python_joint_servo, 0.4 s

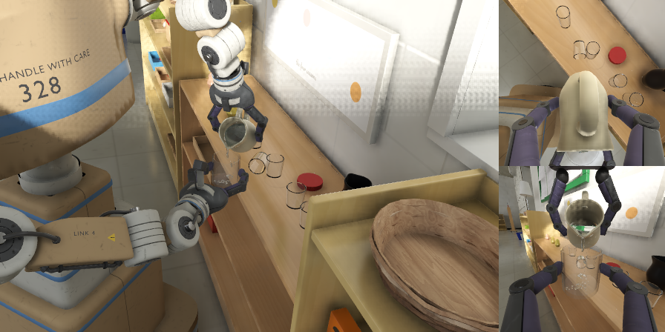R joints 51 9 -79 70 -20 30 128, 350 157 139, -12 99 -5, 99 12 0, 51, tips 0 -35 146, 0 33 146. L joints 129 7 -124 118 -71 22 17, 340 236 189, 0 36 -93, 99 14 5, 67, tips 0 45 146, 0 -39 147. Torso joints 346. Camera 734 -549 655, -36 77 -53, 89 45 4
right.servo_j([0.892, 0.151, -1.382, 1.229, -0.353, 0.529, 2.235])
right.gripper.move(0.051)
right.move_thumb(0.000, -0.035, 0.146)
right.move_index(0.000, 0.033, 0.146)
left.servo_j([2.244, 0.125, -2.172, 2.055, -1.245, 0.380, 0.304])
left.gripper.move(0.067)
left.move_thumb(0.000, 0.045, 0.146)
left.move_index(0.000, -0.039, 0.147)
torso.move(0.346)

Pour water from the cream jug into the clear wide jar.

right.gripper.move(0.035)
right.move_thumb(0.000, -0.010, 0.139)
right.move_index(0.000, -0.005, 0.132)
left.servo_j([2.241, 0.081, -2.176, 2.025, -1.269, 0.408, 0.300])
left.gripper.move(0.052)
left.move_thumb(0.000, 0.015, 0.140)
left.move_index(0.000, 0.002, 0.134)
